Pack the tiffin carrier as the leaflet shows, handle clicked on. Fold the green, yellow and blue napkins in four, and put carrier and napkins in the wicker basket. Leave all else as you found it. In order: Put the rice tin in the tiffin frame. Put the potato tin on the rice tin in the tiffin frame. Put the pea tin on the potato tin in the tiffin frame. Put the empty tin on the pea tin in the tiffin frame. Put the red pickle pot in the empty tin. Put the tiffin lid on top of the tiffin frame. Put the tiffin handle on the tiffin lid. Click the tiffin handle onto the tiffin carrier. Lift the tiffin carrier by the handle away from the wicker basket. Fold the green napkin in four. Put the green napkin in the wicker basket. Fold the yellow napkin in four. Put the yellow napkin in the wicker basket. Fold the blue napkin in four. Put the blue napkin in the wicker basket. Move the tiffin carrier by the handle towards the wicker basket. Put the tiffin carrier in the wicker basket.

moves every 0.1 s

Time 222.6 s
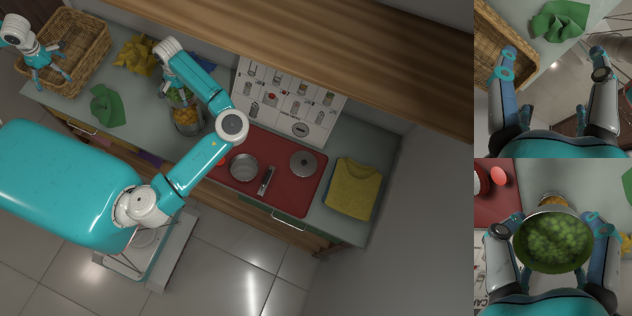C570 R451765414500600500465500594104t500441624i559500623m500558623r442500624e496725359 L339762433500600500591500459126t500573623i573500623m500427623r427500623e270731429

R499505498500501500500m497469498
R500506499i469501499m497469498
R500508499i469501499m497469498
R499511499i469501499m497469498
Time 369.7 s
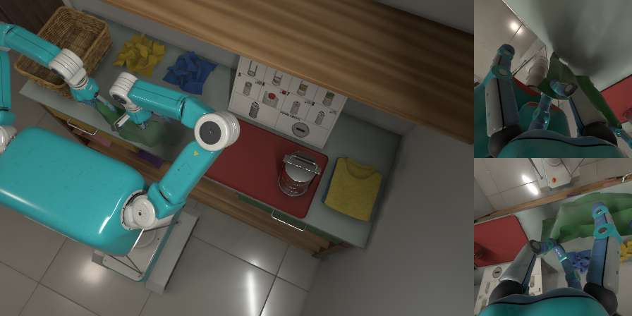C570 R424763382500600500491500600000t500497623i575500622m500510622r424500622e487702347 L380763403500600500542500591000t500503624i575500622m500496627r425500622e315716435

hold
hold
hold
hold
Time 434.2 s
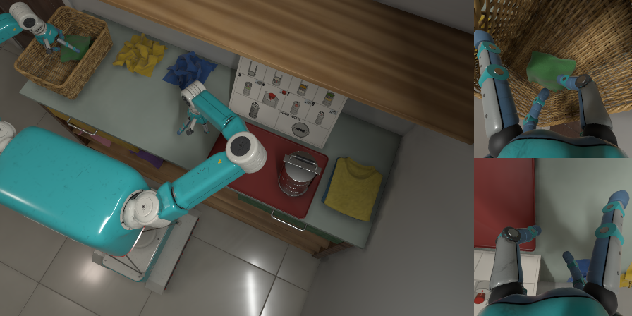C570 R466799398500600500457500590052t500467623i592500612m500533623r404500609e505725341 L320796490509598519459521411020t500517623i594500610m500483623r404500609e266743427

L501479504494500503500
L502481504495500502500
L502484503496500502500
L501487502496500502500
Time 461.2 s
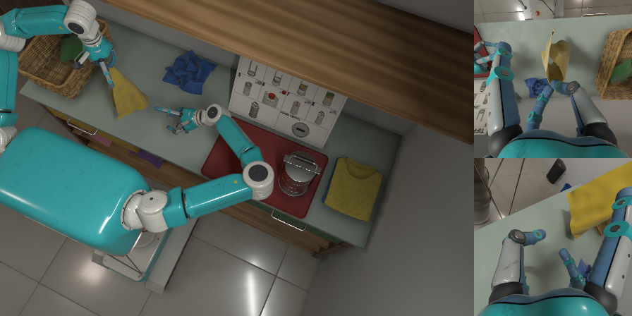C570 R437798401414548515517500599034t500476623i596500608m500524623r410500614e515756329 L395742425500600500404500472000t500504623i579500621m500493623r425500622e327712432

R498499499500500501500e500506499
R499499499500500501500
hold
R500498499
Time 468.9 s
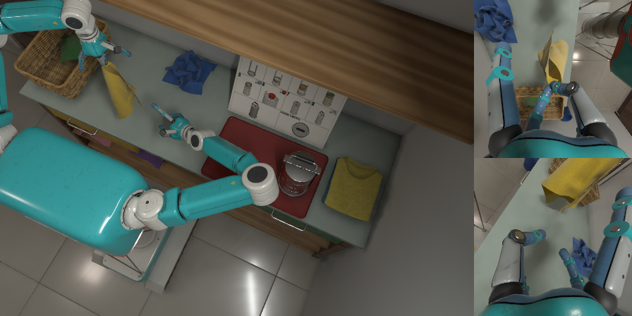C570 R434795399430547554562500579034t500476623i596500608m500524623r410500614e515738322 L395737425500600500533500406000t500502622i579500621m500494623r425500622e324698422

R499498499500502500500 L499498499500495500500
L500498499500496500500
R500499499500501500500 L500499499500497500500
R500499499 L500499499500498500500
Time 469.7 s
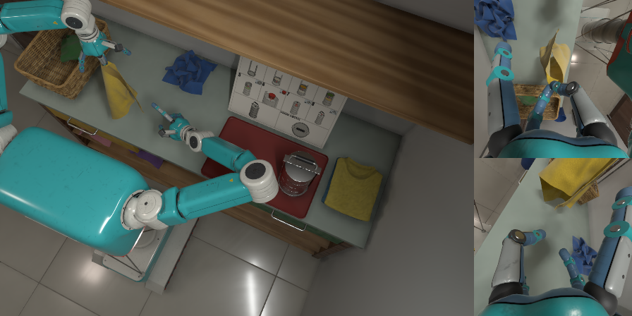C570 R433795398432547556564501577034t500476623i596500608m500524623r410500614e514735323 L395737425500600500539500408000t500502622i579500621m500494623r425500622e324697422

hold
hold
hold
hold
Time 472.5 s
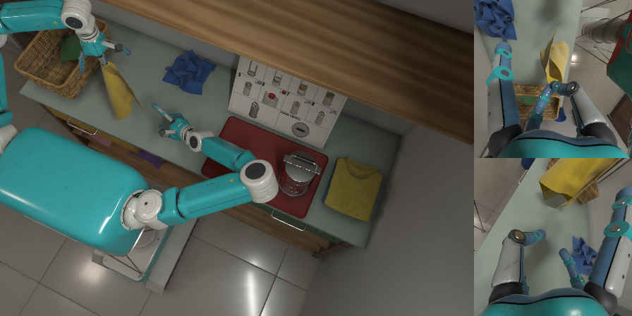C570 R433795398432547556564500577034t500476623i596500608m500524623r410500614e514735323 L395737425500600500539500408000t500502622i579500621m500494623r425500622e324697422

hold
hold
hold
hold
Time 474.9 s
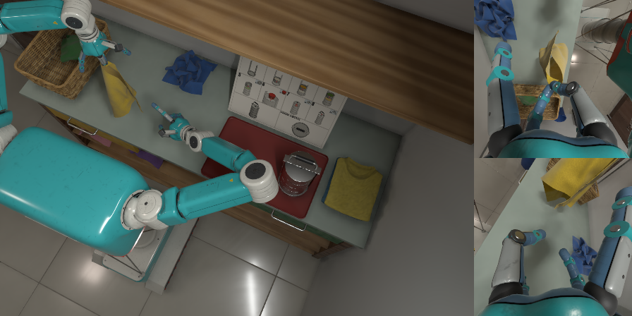C570 R433795398432547556564500577034t500476623i596500608m500524623r410500614e514735323 L395737425500600500539500408000t500502622i579500621m500494623r425500622e324697422

R493500502500499499500
R489501504
R487501505500499500500
R484502506500498500500
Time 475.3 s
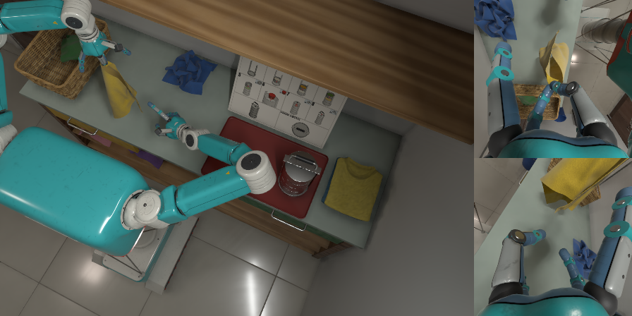C570 R429796400431547555563500578034t500476623i596500608m500524623r410500614e512732329 L395737425500600500539500408000t500502622i579500621m500494623r425500622e324697422

R482503508500497500500
R480502509501497500500
R480502508
R482502507500498500500
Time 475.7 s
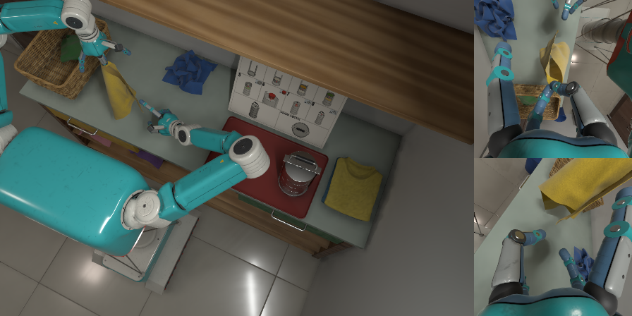C570 R421797404429547553560500580034t500476623i596500608m500524623r410500614e507730341 L395737425500600500539500408000t500502622i579500621m500494623r425500622e324697422

R484502506
R487502505500499500500
R489501504501499499500
R492500503
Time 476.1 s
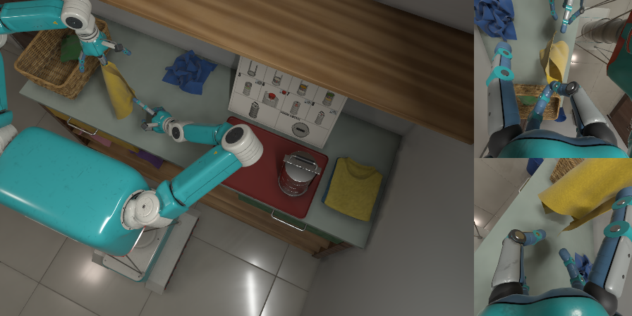C570 R415799407428547551558499582034t500476623i596500608m500524623r410500614e502729348 L395737425500600500539500408000t500502622i579500621m500494623r425500622e324697422

R494499502500499500500
hold
hold
hold
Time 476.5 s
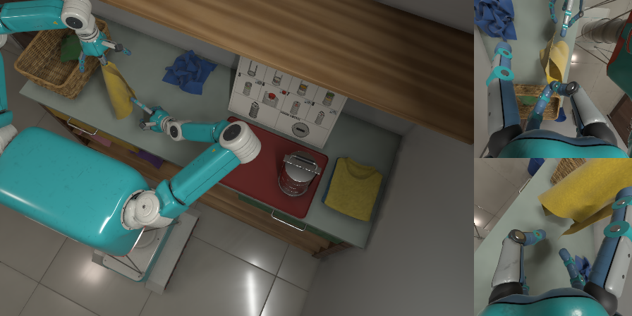C570 R414799407428547550557500582034t500476623i596500608m500524623r410500614e501729350 L395737425500600500539500408000t500502622i579500621m500494623r425500622e324697422

hold
hold
hold
hold
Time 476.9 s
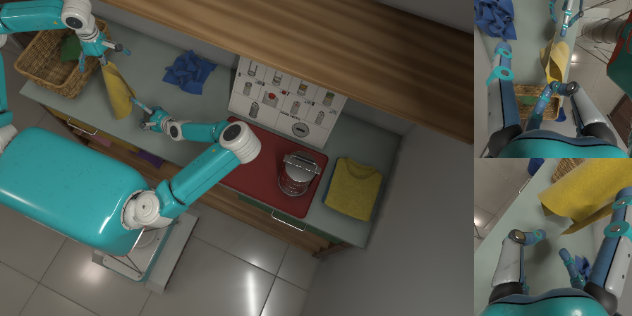C570 R414799407428547550557500582034t500476623i596500608m500524623r410500614e501729350 L395737425500600500539500408000t500502622i579500621m500494623r425500622e324697422

hold
hold
hold
hold
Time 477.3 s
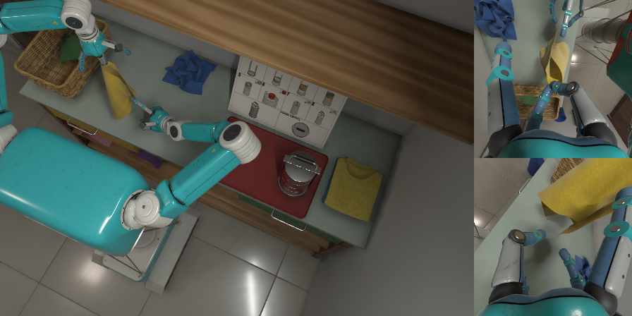C570 R414799407428547550557500582034t500476623i596500608m500524623r410500614e501729350 L395737425500600500539500408000t500502622i579500621m500494623r425500622e324697422

hold
hold
hold
hold
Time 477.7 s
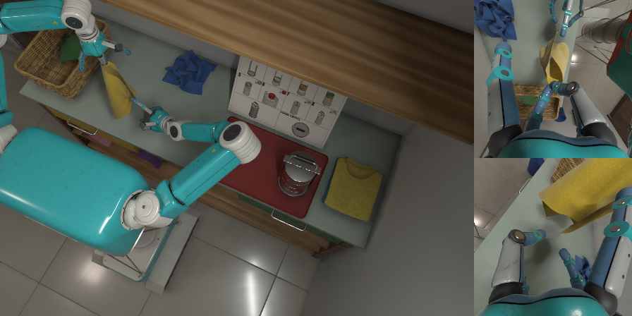C570 R414799407428547550557500582034t500476623i596500608m500524623r410500614e501729350 L395737425500600500539500408000t500502622i579500621m500494623r425500622e324697422

hold
hold
hold
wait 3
R499499501
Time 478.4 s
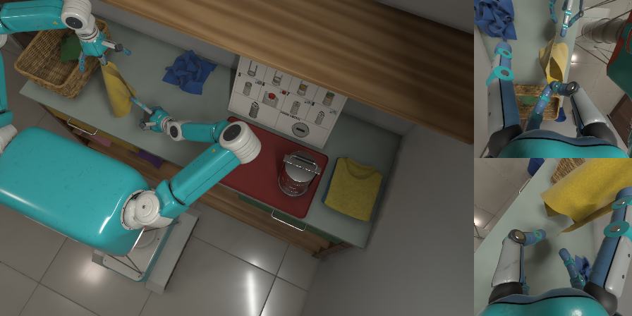C570 R414799407428547550557500582034t500476623i596500608m500524623r410500614e501729350 L395737425500600500539500408000t500502622i579500621m500494623r425500622e324697422

R498500502
R496500504501500501500
R495500506501500502500
R494501507501500502500
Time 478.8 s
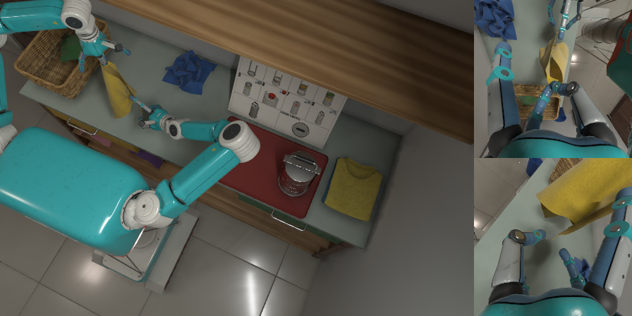C570 R412799410427545551557500582034t500476623i596500608m500524623r410500614e501731351 L395737425500600500539500408000t500502622i579500621m500494623r425500622e324697422

R494501508501500502500
R493501509
R493501509501500501500
R494500509502500502500
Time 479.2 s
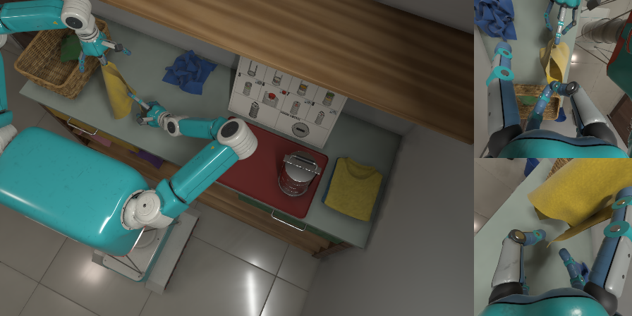C570 R410800414426543552557500582034t500476623i596500608m500524623r410500614e499735355 L395737425500600500539500408000t500502622i579500621m500494623r425500622e324697422

R495500507
R496500505501500501500
R496500504
R497500503500500501500
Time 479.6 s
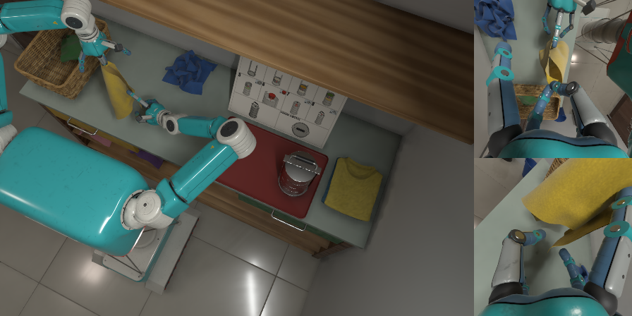C570 R408801417425541552557500582034t500476623i596500608m500524623r410500614e499738356 L395737425500600500539500408000t500502622i579500621m500494623r425500622e324697422

R498499502
hold
R499498500501500500500
hold
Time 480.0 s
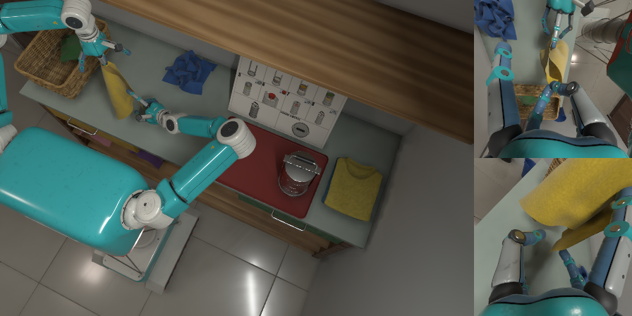C570 R408801417425541552557500582034t500476623i596500608m500524623r410500614e499739357 L395737425500600500539500408000t500502622i579500621m500494623r425500622e324697422

hold
hold
hold
hold
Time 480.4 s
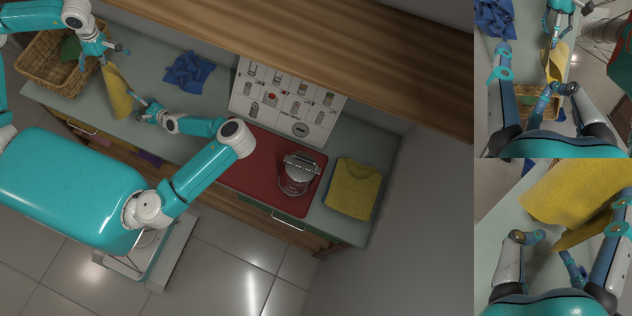C570 R408801417425540552557500582034t500476623i596500608m500524623r410500614e499739357 L395737425500600500539500408000t500502622i579500621m500494623r425500622e324697422

hold
hold
Rt500503500m500497500r494500495
Rt500505500m500496500
Rm500496500
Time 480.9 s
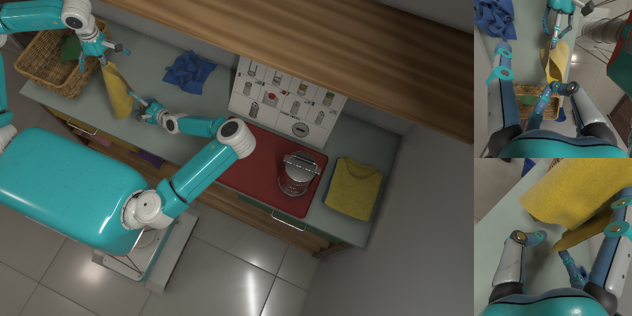C570 R408801417425540552557500582028t500479623i596500608m500521623r406500611e499739357 L395737425500600500539500408000t500502622i579500621m500494623r425500622e324697422

Rt500505500m500495500
Rt500505500m500495500
Rr499500499
Rt500505500m500495500
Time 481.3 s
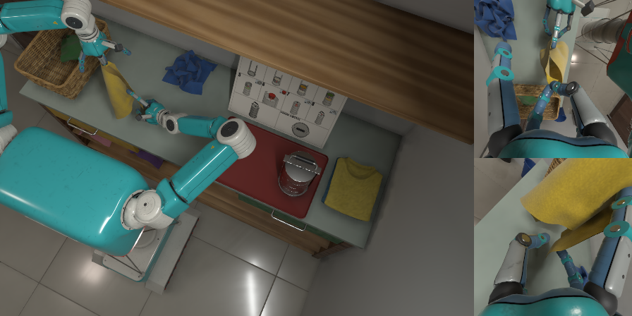C570 R408801417425540552557500582018t500485623i596500608m500517623r404500609e499739357 L395737425500600500539500408000t500502622i579500621m500494623r425500622e324697422

Rt500505500m500495500
Rt500505500m500495500
Rt500505500m500495500
Rt500505500m500495500
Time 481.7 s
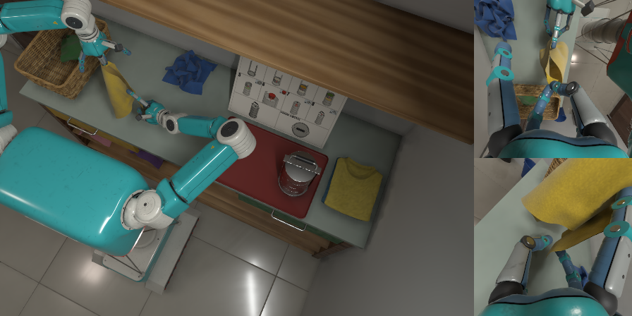C570 R408801417425540552557500582007t500491623i596500608m500511623r405500610e499739357 L395737425500600500539500408000t500502622i579500621m500494623r425500622e324697422

Rt500505500m500495500
Rt500505500m500495500
Rt500504500m500494500
Rt500505500m500494501
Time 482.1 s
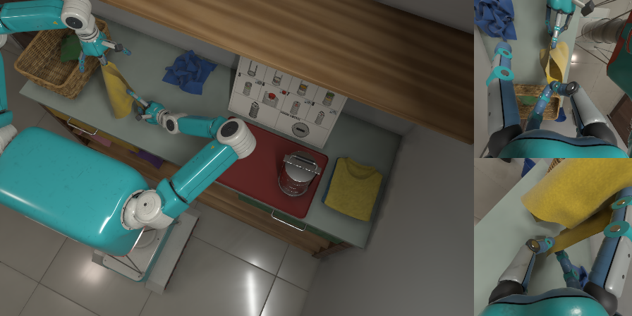C570 R408801417425540552557500582000t500495624i596500608m500507624r405500610e499739357 L395737425500600500539500408000t500502622i579500621m500494623r425500622e324697422

Rt500506499m500492501
Rm500491500
Rt500512493i498500502m500479489r500500499
Rt500522484i496500504m500462474r502500502
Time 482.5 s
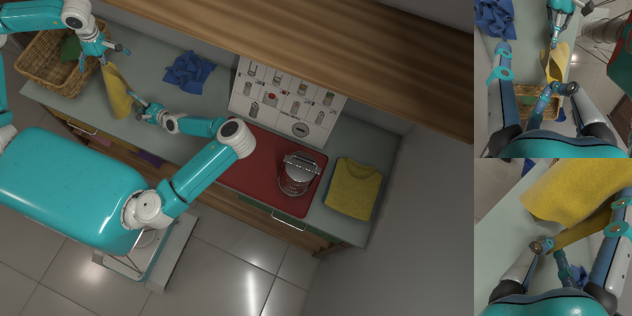C570 R408801417425540552557500582000t500496625i596500609m500506628r406500610e499739357 L395737425500600500539500408000t500502622i579500621m500494623r425500622e324697422

Rt500530475i495500504m500452458r505500504
Ri495500504r506500504
Ri495500504r506500504
R500499499i495500504m500455459r506500504
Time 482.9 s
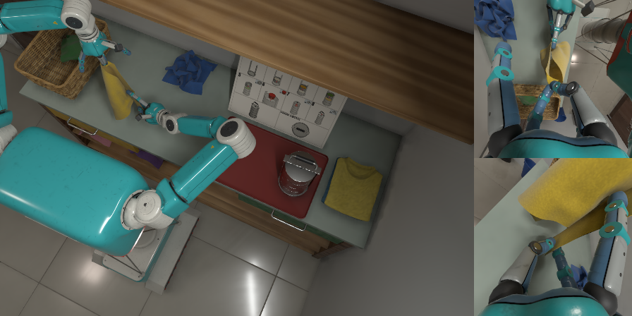C570 R408801417425541552557500582000t500496624i590500613m500504627r413500615e499739357 L395737425500600500539500408000t500502622i579500621m500494623r425500622e324697422

R500499499i494500504r506500504
Ri494500504r506500503
Ri494500504r506500503
Ri494500503r505500503
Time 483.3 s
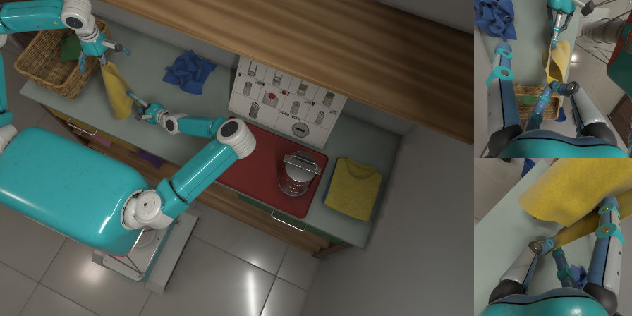C570 R408801417425540552557500582000t500496624i584500618m500504627r420500619e499739357 L395737425500600500539500408000t500502622i579500621m500494623r425500622e324697422

Ri495500503r506500503
hold
Ri497500502r503500501
Ri498500501
hold
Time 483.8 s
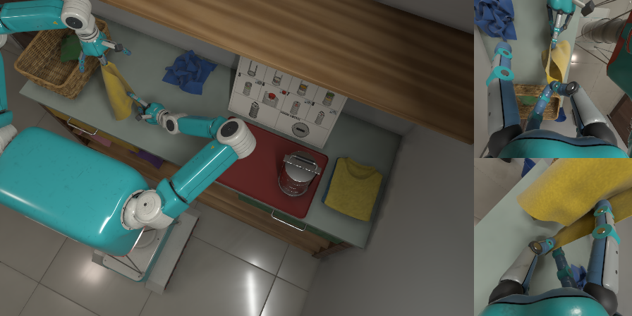C570 R408801417425540552557500582000t500496624i578500621m500504627r424500622e499739357 L395737425500600500539500408000t500502622i579500621m500494623r425500622e324697422

hold
R502496498499500499500 L498499499500501500500
R504494496498499497500i499500500 L497499498500502500500
R507491493498499495500 L496499498501503500500
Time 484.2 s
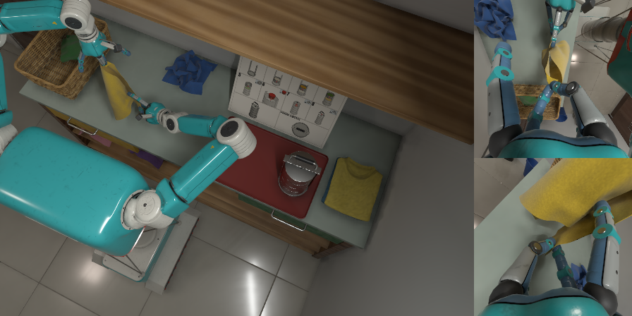C570 R409800416426544551556500583000t500496624i577500621m500504627r424500622e499737356 L394737425500600500537500407000t500502622i579500621m500494623r425500622e323697422

R509488491497499494500i499500500 L496500498501505500500
R512485490495499493500i498500501 L494500497500506500500
R513483488494498492500 L493501497500507500500
R514482487495498491500 L493501497500508500500
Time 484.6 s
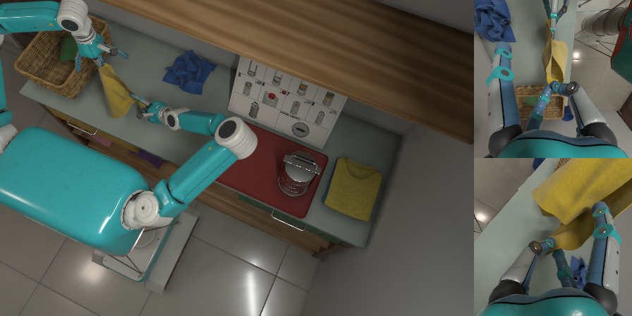C570 R414794411430555546554500584000t500496624i576500622m500504627r424500622e499725351 L392738424500600501528501404000t500502622i579500621m500494623r425500622e321698423

R514482487495498491500 L493501496500508500500
R514482488494498491500 L493501496500507500500
R514483488494498491500 L493500497500507500500
R514483488495498491500 L493500497500508500500
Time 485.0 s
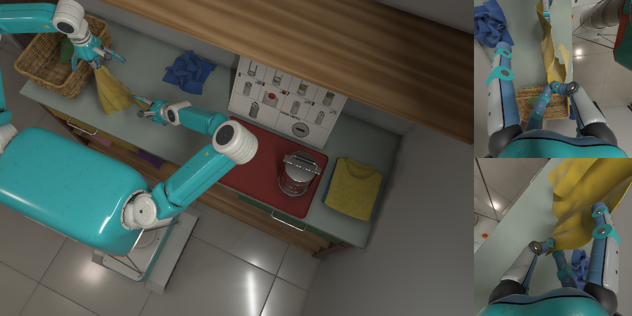C570 R421787406437567539552500586000t500497624i575500622m500504627r424500622e498713343 L389739423500600501517501402000t500502622i579500621m500494623r425500622e318699424

R513483488495498491500e495478484 L493501497500508500500
R511483489494498491500e494480486 L494502496500508500500
R509483490494498491500e496485488 L494502496500507500500
R508484491495499491500e495487489 L494503496499507500500
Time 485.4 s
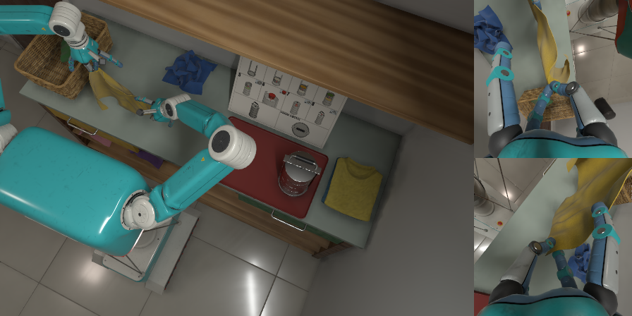C570 R426781401445578531549500587000t500497624i575500622m500504627r424500622e496705336 L386740422500600501506501400000t500502622i579500621m500494623r425500622e315700425

R506483491496499490500 L494503496500508500500
R504484492495499490500 L494504495500508500500e493501500
R503484492495499490500 L494505495500508500500
R502484492495498491500 L494506495500508500500
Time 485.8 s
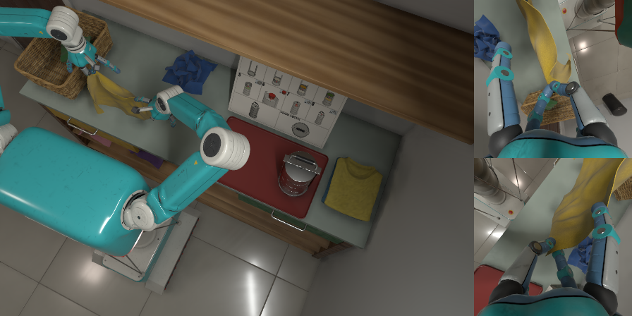C570 R428774398457587524548499588000t500497624i575500622m500504627r424500622e492698333 L384743420500600500494500400000t500502622i579500621m500494623r425500622e313701425

R502484493495498491500 L495506495500507500500
R502485493495499490500 L495507494500507500500
R502485492495499490500 L495508494500508500500
R502485493495499490500 L495507494500508500500
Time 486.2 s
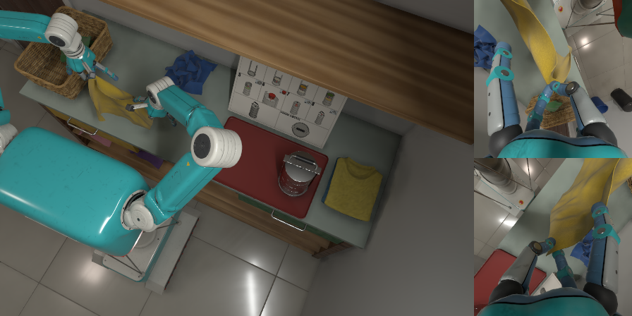C570 R429768394469594516546500589000t500497624i575500622m500504627r424500622e487693331 L381747418500600501482501402000t500502622i579500621m500494623r425500622e311702427

R502485493495499491500 L495507494500507500500
R502485493496499491500 L495508493500507500500
R502485492496498490500e493494501 L495508493499508500500
R502485492495498490500 L495507494499508500500
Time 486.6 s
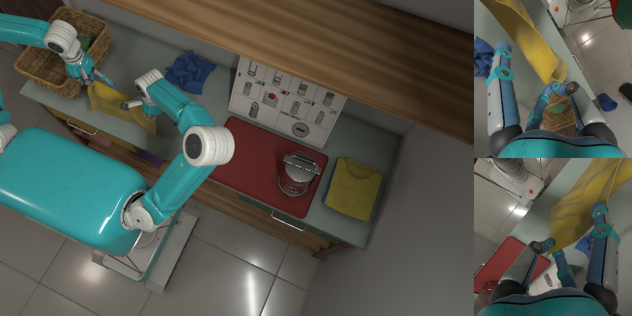C570 R431762391483598509544499590000t500497624i575500622m500504627r424500622e482689331 L379750416500600500471500404000t500502622i579500621m500494623r425500622e309704428

R502485493495499491500 L495507494500507500500
R502486494496499492500 L496507495500507500500
R501488494496499492500 L496506495500506499500
R501490495497500493500 L497505495500505500500
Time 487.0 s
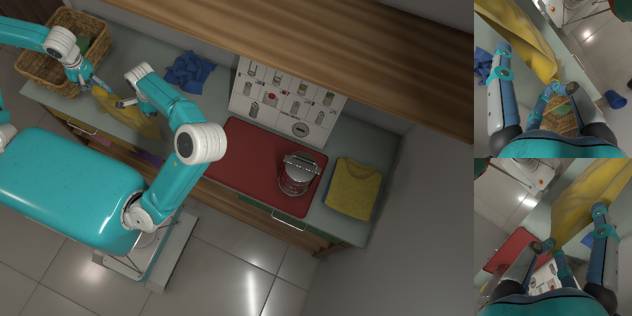C570 R432757389495600502542500591000t500497624i575500622m500504627r424500622e478686332 L378754414500600500462500407000t500502622i579500621m500494623r425500622e307706429

R501491496498500495500e497499502 L497503496500504500500
R501493496498499497500e501503503 L498502497500503500500
R501496497498500498500e502503504 L499501498500502500500
R500497499499500498500e501501503 L499500499
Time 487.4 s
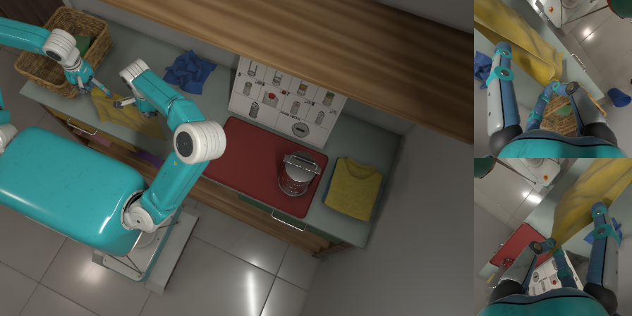C570 R432755388500600499542501591000t500497624i575500622m500504627r424500622e477686333 L377755413500600500459500409000t500502622i579500621m500494623r425500622e307707429

hold
hold
hold
hold
